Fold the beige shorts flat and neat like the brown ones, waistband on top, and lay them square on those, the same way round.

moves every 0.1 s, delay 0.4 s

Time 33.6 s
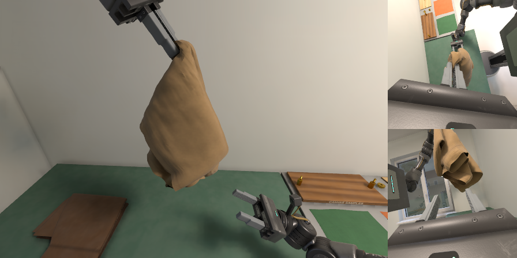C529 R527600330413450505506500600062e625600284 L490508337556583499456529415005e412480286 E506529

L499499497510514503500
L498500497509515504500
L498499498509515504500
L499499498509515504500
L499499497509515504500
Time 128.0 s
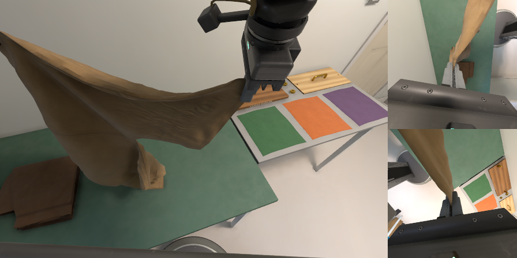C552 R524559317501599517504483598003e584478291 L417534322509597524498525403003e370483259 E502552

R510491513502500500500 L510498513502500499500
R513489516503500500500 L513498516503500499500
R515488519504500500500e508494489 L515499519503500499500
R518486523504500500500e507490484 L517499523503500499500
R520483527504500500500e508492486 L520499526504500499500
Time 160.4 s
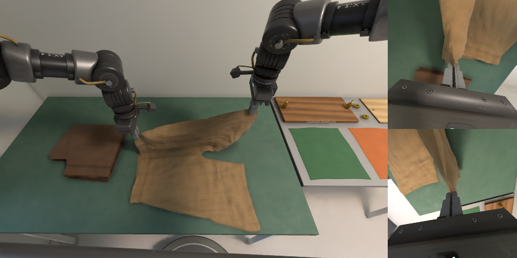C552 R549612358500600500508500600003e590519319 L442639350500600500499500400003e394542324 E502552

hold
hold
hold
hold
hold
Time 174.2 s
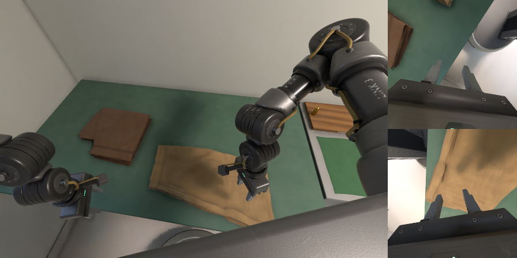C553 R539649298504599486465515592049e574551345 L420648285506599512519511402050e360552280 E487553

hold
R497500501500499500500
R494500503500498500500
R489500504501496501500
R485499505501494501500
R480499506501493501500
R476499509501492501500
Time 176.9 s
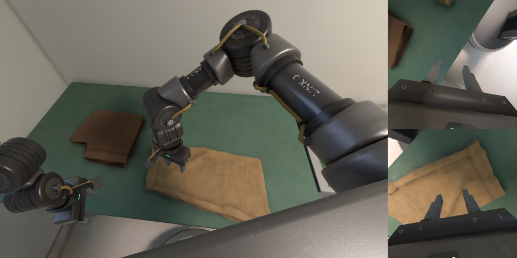C553 R480650318504600495410506543049e525548340 L419647284506599512520511403050e360552278 E486553

R475506508501488500500e479509487
R477505507500489500500e483514489
R482505505500491500500e484513491
R486504504501493499500e486510490
R489503503501495499500e489506491
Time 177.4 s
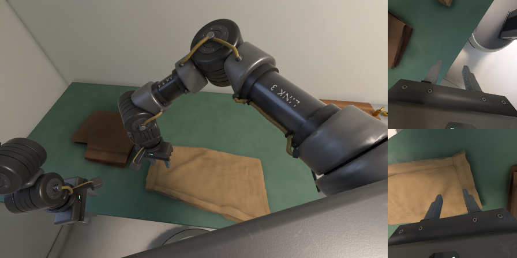C553 R464654323508600498402508518049e508550332 L419648284506599512520511403050e360552278 E486553

R492502502500496500500e493502494
hold
R499500501
hold
hold
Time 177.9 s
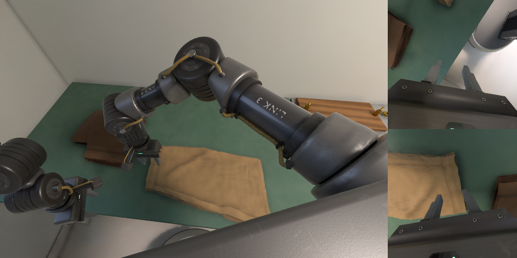C553 R456656325509600499401509505049e502554327 L419647284506599512520511403050e360552278 E486553

R500502500
R499505500e502510500
R499509500e501514499
R499512500e500515498
R498515501501500501500
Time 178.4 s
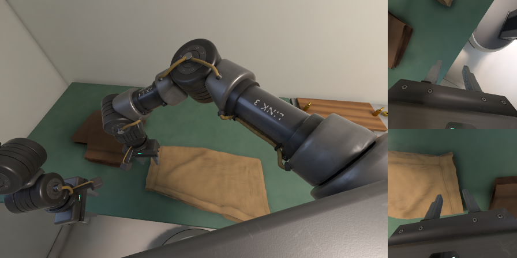C553 R456657325509600499400509503049e502555327 L419648284506599512520511403050e360552278 E486553

R497517500
R497516500
R499516500
R499514500e502516497
R500512500e504516498
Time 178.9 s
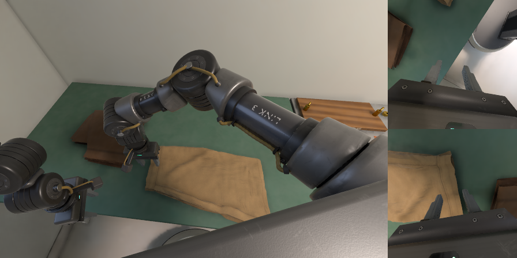C553 R455661325508600499400508504049e502561326 L419648284506599512520511403050e360552278 E486553

R500509500
R501507501
R500506499
R500504500
R500502500
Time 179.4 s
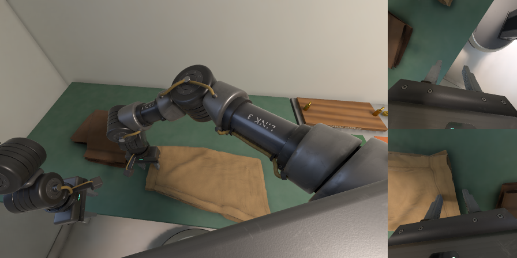C553 R454669326508600499400508504049e501568324 L419647284506599512520511403050e360552278 E486553

hold
hold
R501502500500500499494
R502502500499500498488
R503502499499500498500
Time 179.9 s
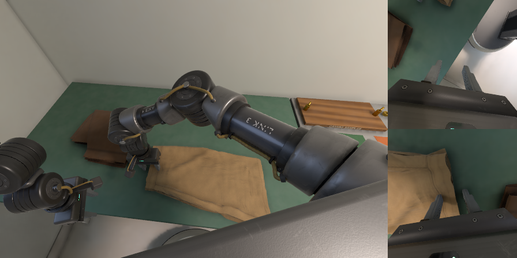C553 R454671326508600500400508504049e500570323 L419647284506599512520511403050e360552278 E486553

R503502500500500499488
R503502499
R503502500500500501495
R503502500
R503502500500500500494
R504502500
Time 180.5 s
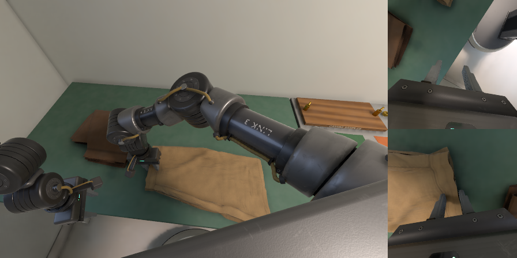C553 R455671326511599499401511504032e499570322 L419647284506599512520511403050e360552278 E486553

R504502499500500500494
R504502500
R504502500499500500495
R504502500
R503502499500500500496
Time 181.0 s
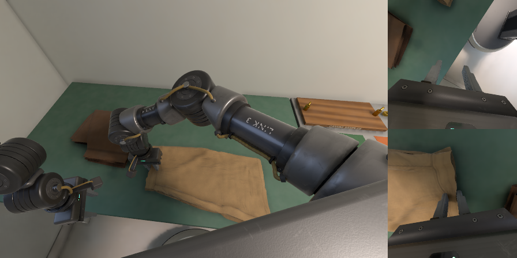C553 R456671326511599499401511504021e501570323 L419647284506599512520511403050e360552278 E486553

R504502499
R504502499
R505501500
hold
R503502500
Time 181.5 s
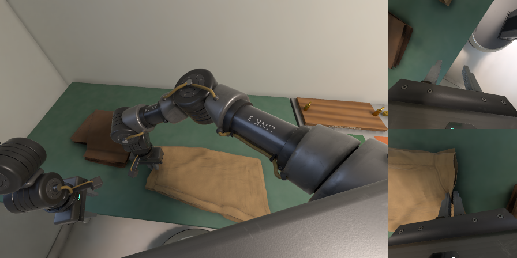C553 R458671326510599499401510504007e502570325 L419647284506599512520511403050e360552278 E486553

hold
hold
hold
hold
R502499500
R504495500500500501500
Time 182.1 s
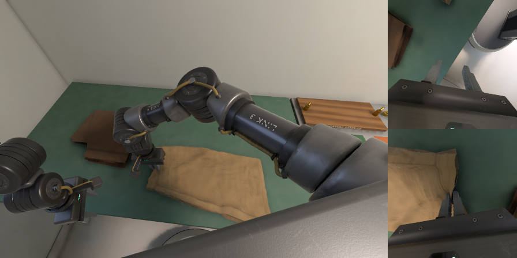C553 R459671326510599499401510504006e503569326 L419647284506599512520511403050e360552278 E486553

R505491500
R505487500500500502500
R507484500500500502500
R510483499500500502495
R515481499500500502500
R519480499500500502500
R521480499499500502500
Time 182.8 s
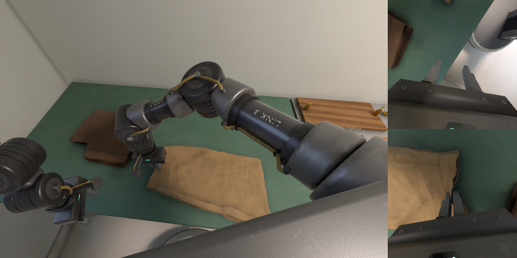C553 R461667325508600499400508504006e508566330 L419647284506599512520511403050e360552278 E486553

R522481499499500502500
R522481499
R522481499500500501500
R522481499500500501500
R522481499500500502500e523483510
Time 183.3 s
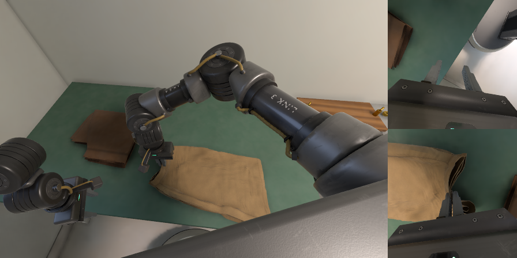C553 R469657325504600499400504503005e520559338 L419647284506599512520511403050e360552278 E486553

R522481499
R521481499500500502500
R521480499
R521480499500500501500
R521480500500500501500
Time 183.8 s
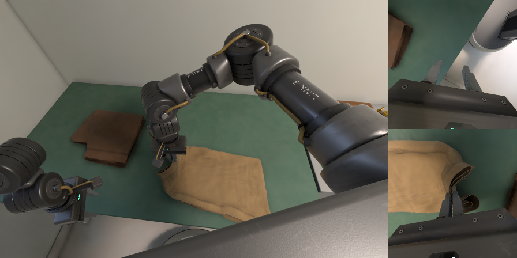C553 R480648325502600500400502504005e530553342 L419647284506599512520511403050e360552278 E486553

R521480500500500501500e522478503
R521479499500500501500e520471501
R520479499500500502500e522473500
R521480498
R521479499
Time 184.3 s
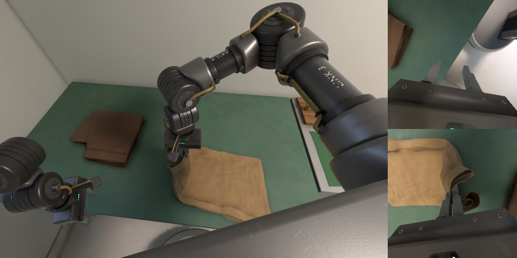C553 R492637324499600500400499503005e545542345 L419647284506599512520511403050e360552278 E486553

R521479500500500501500
R520479499500500502500
R520479498
R520480499500500501500
R521483499500500502500
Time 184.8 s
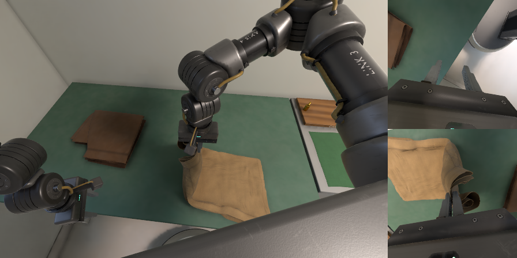C553 R501628324497600500400497503005e554534345 L419648284506599512520511403050e360553278 E486553

R522487499
R524493499500500503500
R525498499500500505500
R527503499500500506500e545507491
R527506499501500506500
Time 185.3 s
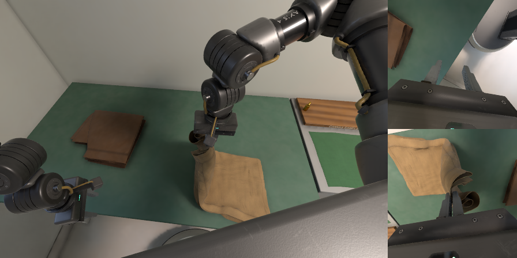C553 R512618324494600501400494503005e569526344 L419648284506599512520511403050e360553278 E486553

R525507499501500506500
R522507499500500505500
R518505499500501504500
R515504499500501504500
R511503499501500503500
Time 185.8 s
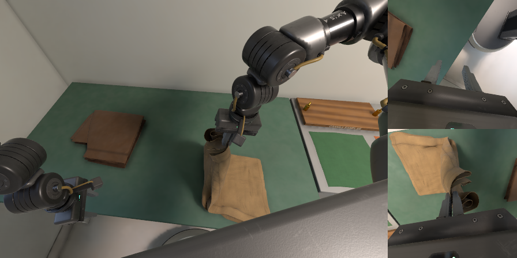C553 R524617323486599501401486503005e589528340 L419648284506599512520511403050e359552278 E486553

R508502499
R504501500500500501500
hold
hold
hold
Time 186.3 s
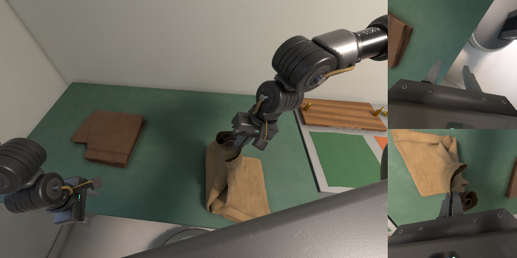C553 R534620323478598502402478504005e605534334 L419648284506599512520511403050e359552278 E486553

hold
hold
R499499499
hold
hold
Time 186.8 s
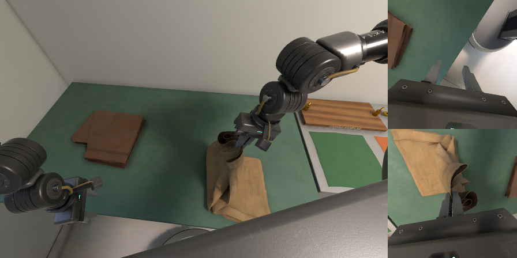C553 R535621323478597502403477504005e607535333 L419648284506599512520511403050e360552278 E486553

hold
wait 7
R504503500500500502500
R509506500501500503500
R515510499501500505500
R520512499501500506500
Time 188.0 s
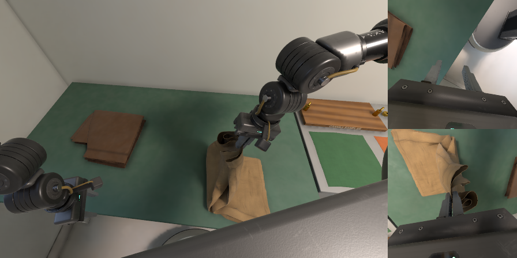C553 R534620323478597502403478504005e607535333 L419648284506599512520511403050e360552278 E486553

R525517498501500508500
R528520499501500509500
R529522498501500510500
R529523498501500510500
R528524498502500510500
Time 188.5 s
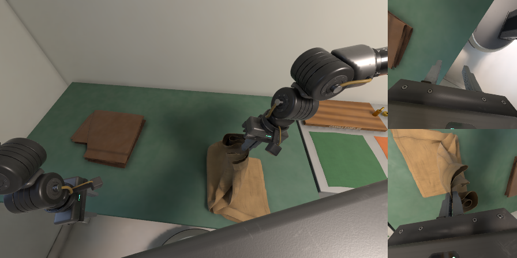C553 R541625323471596503404471503005e617541327 L419648284506599512520511403050e360552278 E486553

R527525499502500510500
R526526499501500510500
R526527499501500510500
R525528499501500510500
R524528499502500509500
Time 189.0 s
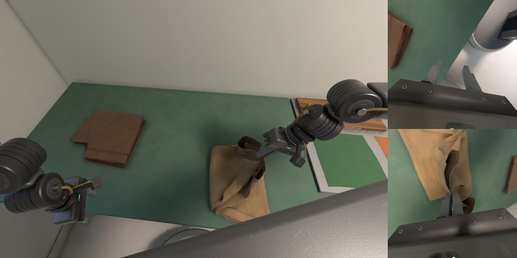C553 R555637322455589504411455503005e640553303 L419648284506599512520511403050e359552278 E486553

R520524499502500508500
R516521499501500506500
R512516500500500505500
R508511500500500503500
R504506500
